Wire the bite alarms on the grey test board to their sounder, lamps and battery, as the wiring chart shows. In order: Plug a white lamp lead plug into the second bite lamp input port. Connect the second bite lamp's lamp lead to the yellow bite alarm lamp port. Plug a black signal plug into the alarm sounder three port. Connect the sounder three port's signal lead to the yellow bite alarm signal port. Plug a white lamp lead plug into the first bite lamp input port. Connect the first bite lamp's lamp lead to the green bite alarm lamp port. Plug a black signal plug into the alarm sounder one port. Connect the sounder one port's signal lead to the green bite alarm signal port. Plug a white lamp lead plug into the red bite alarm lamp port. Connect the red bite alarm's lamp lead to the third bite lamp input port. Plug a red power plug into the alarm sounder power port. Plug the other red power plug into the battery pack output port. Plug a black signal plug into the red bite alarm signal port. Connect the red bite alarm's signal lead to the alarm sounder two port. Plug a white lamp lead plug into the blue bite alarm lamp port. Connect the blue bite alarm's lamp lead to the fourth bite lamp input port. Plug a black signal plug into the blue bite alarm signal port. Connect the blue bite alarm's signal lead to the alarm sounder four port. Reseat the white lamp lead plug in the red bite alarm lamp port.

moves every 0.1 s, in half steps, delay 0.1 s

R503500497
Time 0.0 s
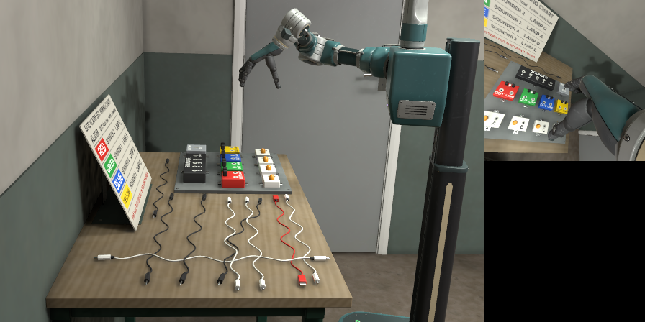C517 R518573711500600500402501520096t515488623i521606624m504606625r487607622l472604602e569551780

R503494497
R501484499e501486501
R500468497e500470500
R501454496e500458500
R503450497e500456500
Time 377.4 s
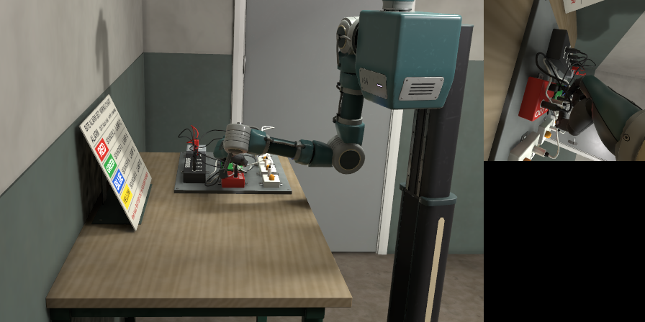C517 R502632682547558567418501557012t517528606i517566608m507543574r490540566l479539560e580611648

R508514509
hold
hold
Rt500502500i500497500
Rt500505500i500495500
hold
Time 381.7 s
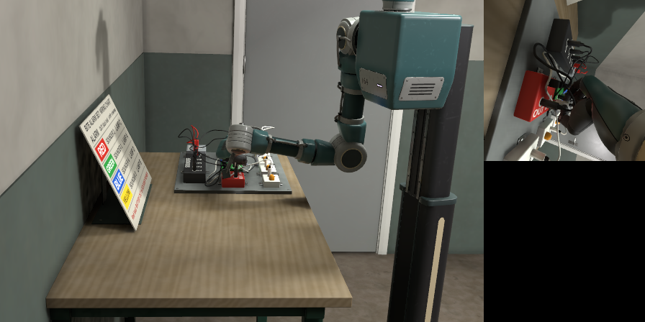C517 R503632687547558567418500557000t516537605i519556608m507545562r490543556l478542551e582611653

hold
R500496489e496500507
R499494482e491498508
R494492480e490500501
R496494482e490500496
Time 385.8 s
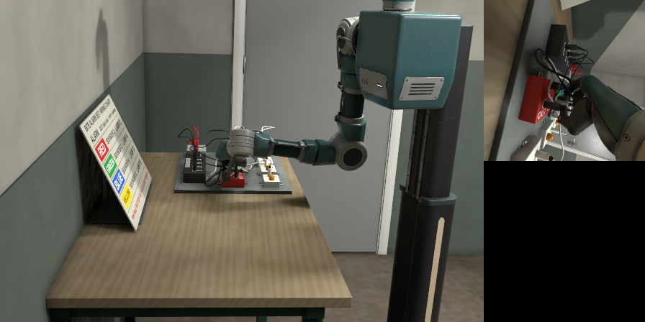C517 R502632684543557570417493556000t517536606i522556609m507545562r490543556l478542551e582610654

R504508496t501507497i497491495
R504508493500500500500
hold
Rt502507497
Ri501491495
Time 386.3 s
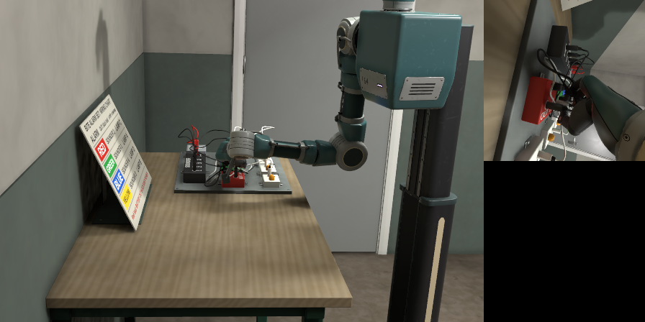C517 R502633683542557570417493556000t516535606i519556609m507545562r490543556l478542551e582610653

hold
R503504497t502509496i502489494m500500501r500500501l500500501
R504508496t503517491i504483488m500500502r500499502
R504510496t505524485i506477482r500499501
R504514496i506476482
R504514496m500500499r500501499
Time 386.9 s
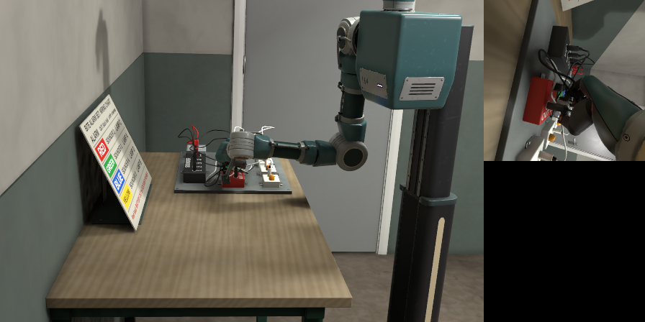C517 R502634683542557570417493556000t516536605i519556608m507545564r490542557l478542552e582610653

R506516494l501500499
R506520494
R507522496
R507518496
R507518496
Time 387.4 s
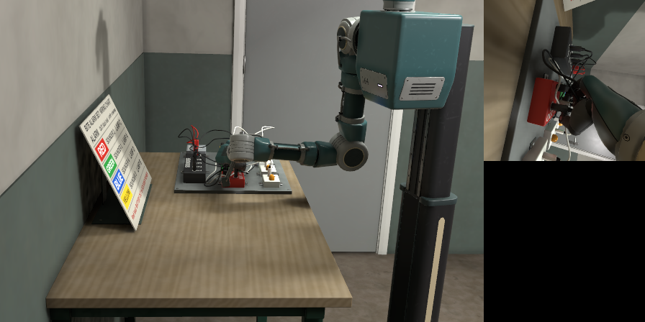C517 R502635683542558570418492556000t515537605i519556608m507545563r490543556l478542551e582611653

hold
hold
R506512497
R503508497
R503504497
R501502499t506522486i506477482
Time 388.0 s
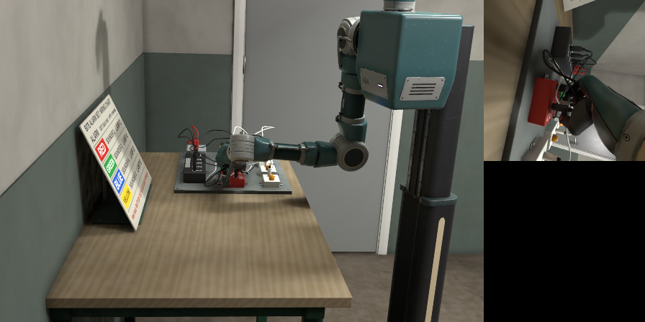C517 R502635683542558570418492556000t515537605i519556608m507545563r490543556l478542551e582611653

R501502499t505516491i504483488m500499502r500499501l500499501
Rt503503498i501498496m500499506r500498506l501498506
Rt502493501i499508499m500497508r500499506l501498505
Rt502491502i499510500m500499507r500499505l500499503
Rt502491503i499509501m500500505r500500503l500500502
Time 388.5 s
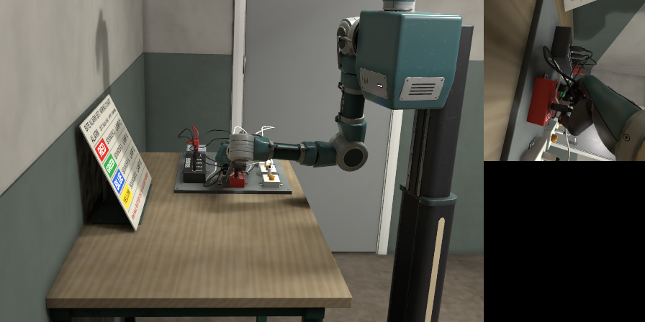C517 R502635683542557570417493556003t517533605i518560607m507543569r490542562l479540556e582611653

Rt500496501i499504501m499500505r500500504
Rt499500500m499501505r500500505l500500502
R501498499t499501499i500499500m499501506r500499505l500500502
R496488490497500497500r500499502
R490476482496500493500t500501500m500501504r500499499
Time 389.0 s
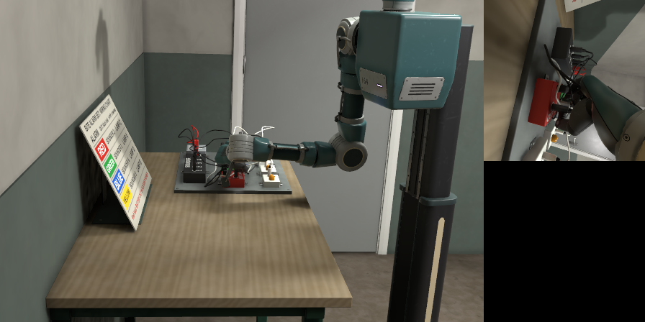C517 R501635682543557570417493556012t517528607i517567608m506543574r490541567l478539558e582611653

R489466480494500491500r500500498l501500501
R490458482496500493500m501500499e473500498
R496452490497500497500m500500498e479498504
R500446497497500500500t500497500i500503500e486498506
R503432500496500504500t499490499i499508499m500500498e483498506
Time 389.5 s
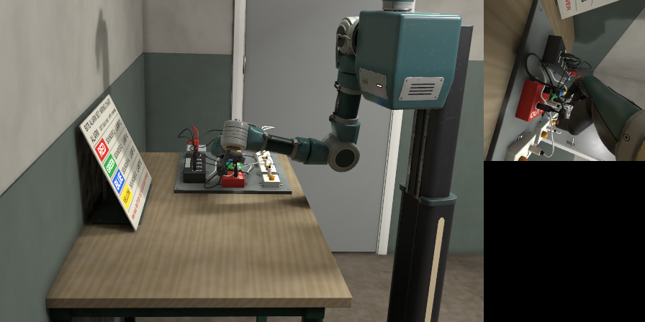C517 R499626679546557568417500556011t517528607i517566608m506544576r490540567l479539560e576611651

R504418499493500507500t498486502i498513502e477498506
R504406496489496508500t498484510i498516510
R503400492486492508500t499486515i499514517
R503410489486488508500t500483514i499516513
R503426486486486508500t501482508i500516506
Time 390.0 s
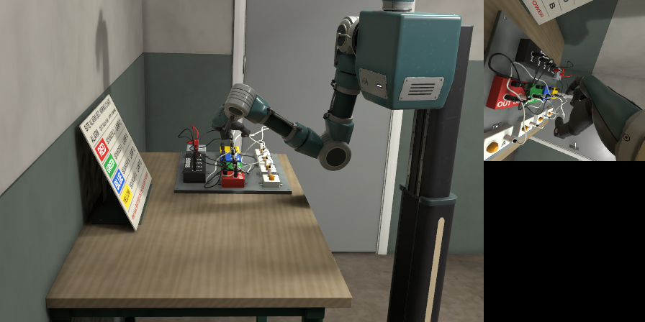C517 R499604678540566563415500553040t515510616i515586619m506544575r490540567l479539560e569610652

R504444487487488507500t501485502i500515500
R504460490490490504500t500490499
R503478494
R503492497499500501500
hold
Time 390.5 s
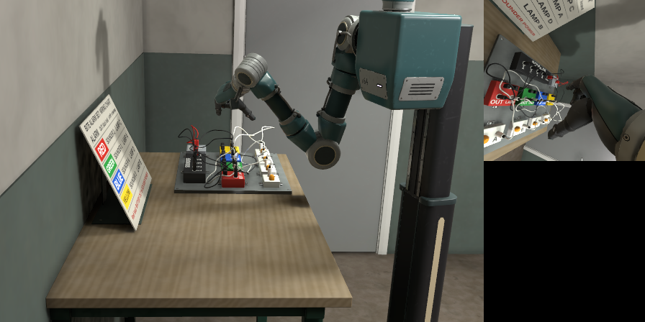C517 R499590675530574560410500544070t516489623i515604624m506544575r490540567l479539560e563609651

hold
hold
hold
hold
hold
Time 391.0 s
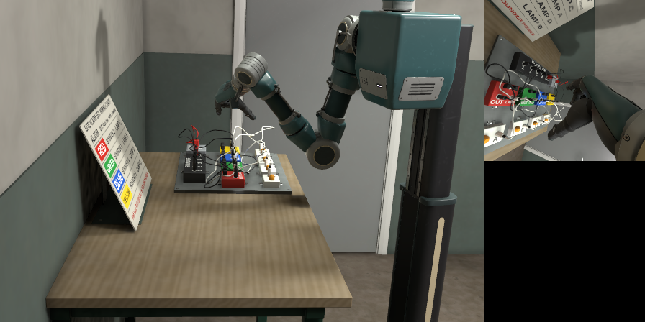C517 R499590675530575559411500545070t515488623i515604624m506544575r490540567l479539560e563609651

hold
hold
hold
hold
hold
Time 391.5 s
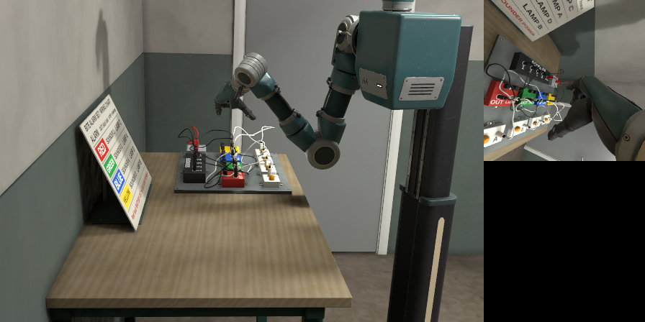C517 R499590675530575559411500545070t515488623i515604624m506544575r490540567l479539560e563609651

done
